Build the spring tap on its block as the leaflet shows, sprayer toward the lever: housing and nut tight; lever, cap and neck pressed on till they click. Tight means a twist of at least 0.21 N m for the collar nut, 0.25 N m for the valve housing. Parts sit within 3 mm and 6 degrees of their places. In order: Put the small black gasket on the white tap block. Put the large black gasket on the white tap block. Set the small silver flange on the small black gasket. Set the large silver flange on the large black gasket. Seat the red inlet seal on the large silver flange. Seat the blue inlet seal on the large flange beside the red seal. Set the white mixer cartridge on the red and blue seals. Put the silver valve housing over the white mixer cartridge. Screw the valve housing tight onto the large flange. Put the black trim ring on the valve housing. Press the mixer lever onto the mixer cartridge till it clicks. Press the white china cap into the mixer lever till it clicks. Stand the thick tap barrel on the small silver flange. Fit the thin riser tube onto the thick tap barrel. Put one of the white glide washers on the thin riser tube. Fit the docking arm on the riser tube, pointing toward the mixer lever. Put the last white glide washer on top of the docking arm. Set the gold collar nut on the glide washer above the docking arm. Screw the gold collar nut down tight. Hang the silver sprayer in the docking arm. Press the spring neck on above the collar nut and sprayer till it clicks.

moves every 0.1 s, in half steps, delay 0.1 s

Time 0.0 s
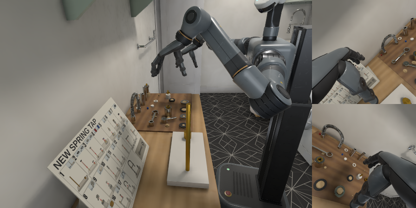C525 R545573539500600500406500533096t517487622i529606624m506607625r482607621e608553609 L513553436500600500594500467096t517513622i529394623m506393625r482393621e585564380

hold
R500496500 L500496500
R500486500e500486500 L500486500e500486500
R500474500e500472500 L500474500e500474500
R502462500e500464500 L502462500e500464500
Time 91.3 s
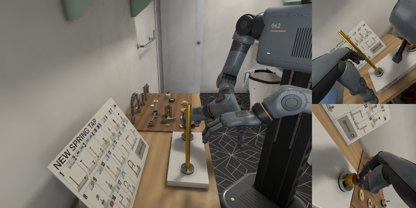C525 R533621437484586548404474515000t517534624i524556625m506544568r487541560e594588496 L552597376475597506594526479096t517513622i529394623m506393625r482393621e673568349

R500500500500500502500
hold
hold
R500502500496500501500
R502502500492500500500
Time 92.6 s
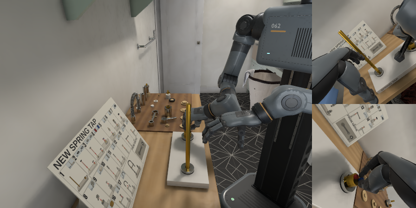C525 R533622436483589542405474517000t516535623i524556625m506544568r487541560e596588497 L552597376475597506594526479096t517513622i529394623m506393625r482393621e673568349

R500504500
hold
Rt501504499r500500501
Rt501504499i500496499
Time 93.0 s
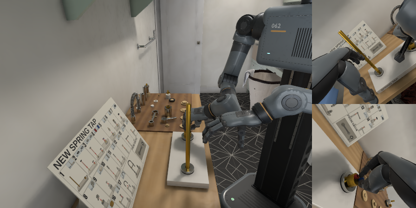C525 R533622436483589542405474517000t516535623i524556625m506544568r487541560e596588497 L552597376475597506594526479096t517513622i529394623m506393625r482393621e673568349

Rt501505499i499494498m500500499r500501500
Rt502506499m500500498r500501498
R500496502
R500492502t502506498m500500498
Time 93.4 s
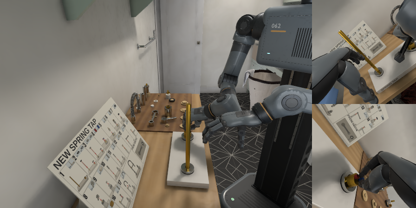C525 R533622436483589542405474517000t516536623i524555625m506544567r487542559e596588497 L552597376475597506594526479096t517513622i529394623m506393625r482393621e673568349

R500492500r500500499
R500496500t502504499i500496499m500500501
Rr500500501
Rm500500502
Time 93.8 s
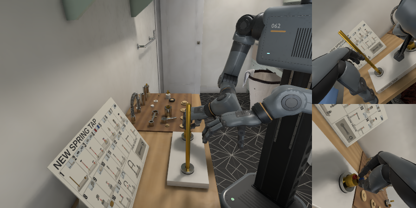C525 R533621436483589542405474517000t516535623i524555625m506544567r487542559e596588497 L552597376475597506594526479096t517513622i529394623m506393625r482393621e673568349

Rr500499502
R500502500499500504500
R502506500498500509500
R504506499498500511500
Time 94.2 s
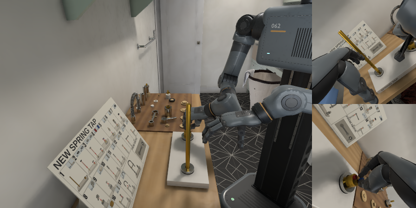C525 R533621436481589541406472517000t516535623i524555625m506544568r487541561e596588498 L552597376475597506594526479096t517513622i529394623m506393625r482393621e673568349

R504506499498500511500
hold
hold
hold
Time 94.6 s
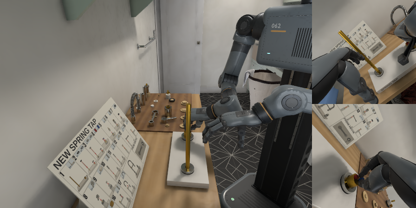C525 R534622436476588541407467517000t516536623i524555625m506544568r487541561e596588498 L552597376475597506594526479096t517513622i529394623m506393625r482393621e673568349

hold
R498504502m500500501
Rt502505499i499495498
R498506502t502506499i499494498m500500499r500501499
Rt502507498i499493497
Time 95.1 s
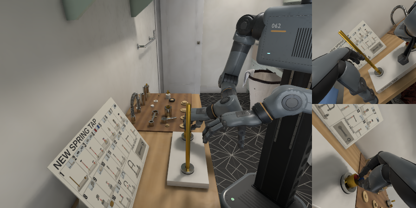C525 R534622436476588540407467517000t516536623i524555625m506544568r487541560e596588499 L552597376475597506594526479096t517513622i529394623m506393625r482393621e673568349

Rm500500498r500501498
Rt503506498m500500498
hold
hold
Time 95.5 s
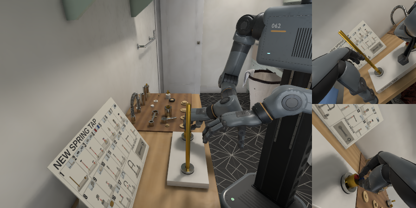C525 R534622436476588540407467517000t515537623i524554624m506544566r487542559e596588498 L552597376475597506594526479096t517513622i529394623m506393625r482393621e673568349

R498498502
R498494502e509502496
R498494500t503505499i500495499
Rt502504499i499497499m500500501
